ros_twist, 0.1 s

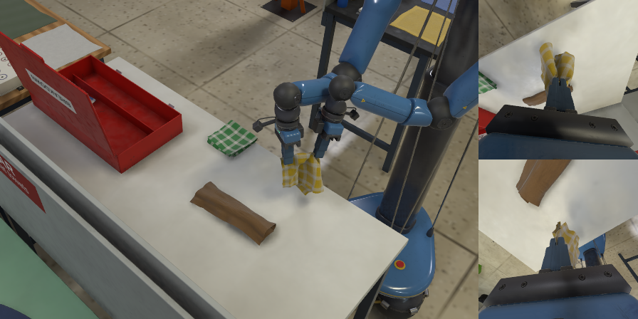R 552 -194 196, 5 17 -98, -52 -84 -17, 3. L 465 -141 197, 30 2 -95, 51 84 17, 2. Base. Camera 1457 400 1305, -52 -46 -72, -68 74 3

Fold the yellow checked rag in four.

right_twist: {linear: {x: 0.006, y: 0.032, z: -0.083}, angular: {x: -0.11, y: 0.23, z: 0.18}}
right_gripper: {position: 0.000}
left_twist: {linear: {x: -0.001, y: 0.018, z: -0.088}, angular: {x: -0.11, y: 0.23, z: 0.16}}
left_gripper: {position: 0.000}
cmd_vel: {linear: {x: 0.000, y: 0.000}, angular: {z: 0.00}}
